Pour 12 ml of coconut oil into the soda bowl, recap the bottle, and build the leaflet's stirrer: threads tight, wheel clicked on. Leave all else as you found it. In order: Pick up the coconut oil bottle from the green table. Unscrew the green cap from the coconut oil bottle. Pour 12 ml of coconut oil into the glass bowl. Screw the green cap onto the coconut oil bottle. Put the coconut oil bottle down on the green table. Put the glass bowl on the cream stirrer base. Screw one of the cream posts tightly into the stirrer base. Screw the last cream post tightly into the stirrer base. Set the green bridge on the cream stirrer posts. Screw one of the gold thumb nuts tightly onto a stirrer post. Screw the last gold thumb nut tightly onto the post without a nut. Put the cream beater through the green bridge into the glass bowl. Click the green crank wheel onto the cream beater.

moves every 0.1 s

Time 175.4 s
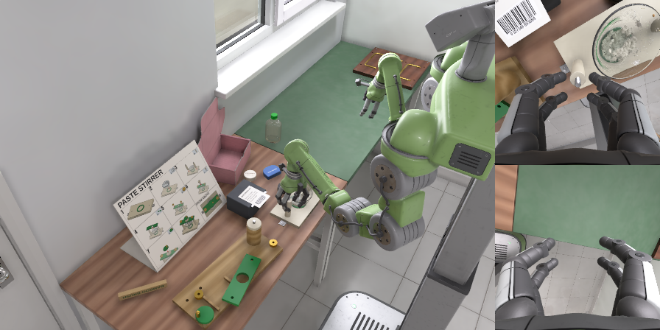C542 R626752620493594533528470591066t519459647i518541647m482541647r482459646e643739539 L543795523500600500589500546033t519524647i518475647m482476646r482524647e580738456

L506499506501437500500
L505499507500436500500
L502499508500437500500
L500499508500437500500
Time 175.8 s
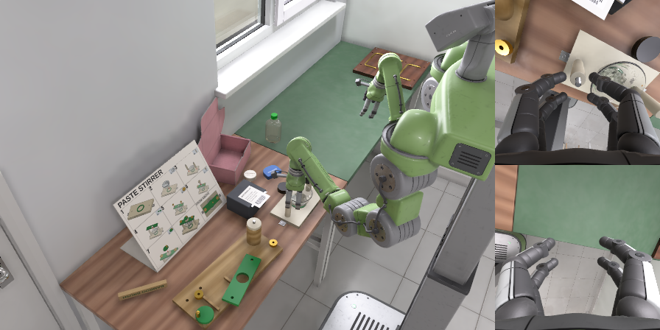C542 R626752620493594533528470591066t519459647i518541647m482541647r482459646e643739539 L545795527500600500509500600033t519524647i518475647m482476646r482524647e579740458

L498500508500437500500
L497500508500437500500t500497500i500503500m500502500r500497500
L495499506500439500500t500495500i500506500m500505500r500495500
L494499504501444501500t500495500
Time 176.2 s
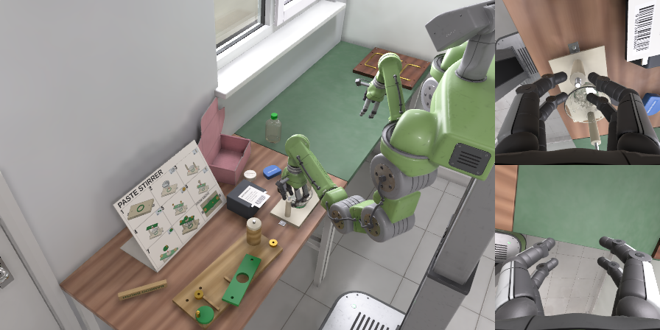C542 R626752620493594533528470591066t519459647i518541647m482541647r482459646e643739539 L544795530500600500436501577031t519523647i518476647m482476646r482523647e578742462

L496499502500464501500t500495500i500506500m500505500r500495500
L499499500500486500500t500499500i500502500m500501500r500499500
Lt500492497i500512495m500511496r500489496
L501499498501504500500t500482492i500525488m500524489r500476489
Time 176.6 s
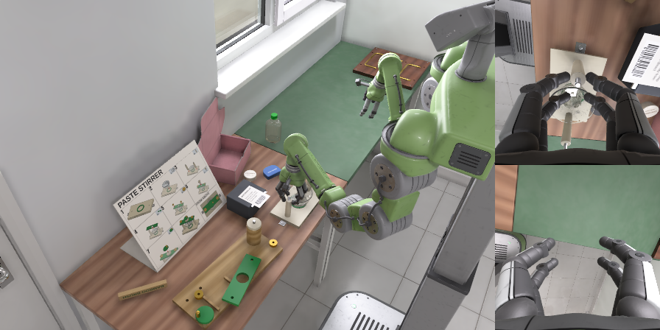C542 R626752620493594533528470591066t519459647i518541647m482541647r482459646e643739538 L542795531500600500410500544021t519519647i518482647m482482646r482518646e577742463

L503499497500521500500t500471485i500539477m500537478r500462478
L505499495500541500500t500466479i500545469m500537474r500463474
L506499492500555500500m500531478r500469478
L505499491500560500500t499465480i500546468m500532478r500468478
